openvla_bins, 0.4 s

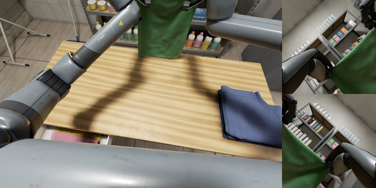R 223 -408 523, 11 -27 96, -3 -96 -27, 1, tips 16 43 121, 25 60 125, 6 60 126, -13 52 121. L -5 -437 543, 11 -26 96, -25 93 28, 0, tips 19 -45 120, 25 -62 125, 6 -59 125, -13 -54 121. Base. Head 5 62. Camera 1482, 0 -47 -88

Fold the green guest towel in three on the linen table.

123 166 141 122 126 129 0 128 128 128 128 128 128 128 128 128 128 128 128 124 167 141 121 127 129 0 128 128 128 128 128 128 128 128 128 128 128 128 128 128 128 128 128
